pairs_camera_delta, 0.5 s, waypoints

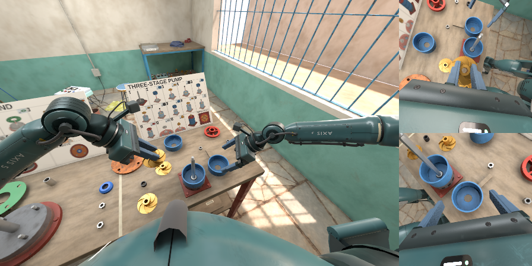R 105 101 546, -62 49 61, 16 -68 72, 106. L -141 60 408, 51 44 74, 41 63 -66, 24. Base. Camera 531, 0 -73 -68

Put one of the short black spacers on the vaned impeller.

R: position x=-3 y=+2 z=+3 | L: position x=+81 y=+4 z=+7 rotation rx=-0.2 ry=+4.0 rz=+3.0 grip=-11
